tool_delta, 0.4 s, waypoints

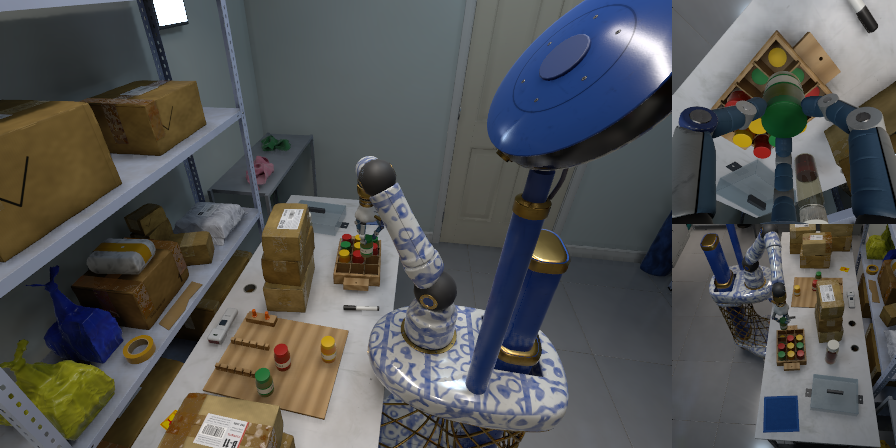R 90 824 1129, 0 100 -1, -99 0 -14, 37, tips 0 -26 145, 23 13 146, -23 13 146. Base. Camera 1041, -2 56 83, 100 3 0

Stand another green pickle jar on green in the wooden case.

R454466523500499501486t500514494i482490491m518489491 B500500500
